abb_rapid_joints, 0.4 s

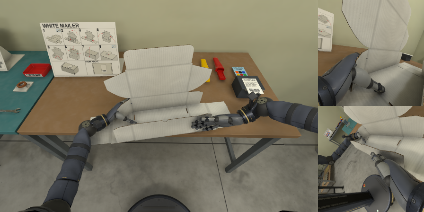R joints 68 64 -102 91 -33 61 168, 375 -205 896, -76 55 -34, 65 65 -40, 28, tips 55 104 75, 27 144 97, 6 149 107, -17 143 99, -39 121 88. L joints 7 14 -3 80 98 -50 -37, 545 118 829, 11 -88 -46, -90 10 -42, 96, tips 27 7 125, 21 -107 124, 4 -106 125, -12 -107 122, -28 -105 102. Torso joints 715. Base. Head 0 52. Camera 122 0 1419, 62 0 -79, 0 -100 0
T_ROB_R: MoveAbsJ [68.3,63.6,-101.5,91.4,-32.7,61.4,167.7], vmax, fine, tool0;
T_ROB_R: g_MoveTo 27.6;
T_ROB_R: Set_thumb [55.5,103.8,74.6];
T_ROB_R: Set_index [26.9,143.5,97.1];
T_ROB_R: Set_middle [5.7,149.4,106.8];
T_ROB_R: Set_ring [-16.8,142.5,99.2];
T_ROB_R: Set_little [-39.3,121.2,87.6];
T_ROB_L: MoveAbsJ [6.8,14.0,-2.8,80.4,98.3,-50.0,-36.7], vmax, fine, tool0;
T_ROB_L: g_MoveTo 96.0;
T_ROB_L: Set_thumb [26.6,6.5,124.8];
T_ROB_L: Set_index [20.9,-107.2,123.6];
T_ROB_L: Set_middle [3.9,-106.4,125.3];
T_ROB_L: Set_ring [-12.3,-106.9,121.7];
T_ROB_L: Set_little [-28.1,-104.6,102.1];
Set_torso [714.7];
Set_base [0.0,0.0,0.0];
Set_head [0.0,52.0];

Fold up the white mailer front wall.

T_ROB_R: MoveAbsJ [66.3,68.5,-99.3,80.4,-28.4,69.6,161.3], vmax, fine, tool0;
T_ROB_R: g_MoveTo 29.5;
T_ROB_R: Set_thumb [55.6,104.3,74.9];
T_ROB_R: Set_middle [3.8,153.3,101.3];
T_ROB_R: Set_ring [-19.1,147.2,94.9];
T_ROB_R: Set_little [-40.3,122.6,85.3];
T_ROB_L: MoveAbsJ [7.1,13.5,-2.7,78.1,98.6,-51.2,-41.4], vmax, fine, tool0;
T_ROB_L: g_MoveTo 95.8;
T_ROB_L: Set_thumb [-9.0,19.5,114.2];
T_ROB_L: Set_index [23.9,-109.2,122.6];
T_ROB_L: Set_middle [4.0,-106.6,125.4];
T_ROB_L: Set_ring [-12.4,-107.3,121.1];
T_ROB_L: Set_little [-28.2,-104.9,102.4];
Set_base [-0.1,0.0,0.0];
Set_head [0.2,51.8];
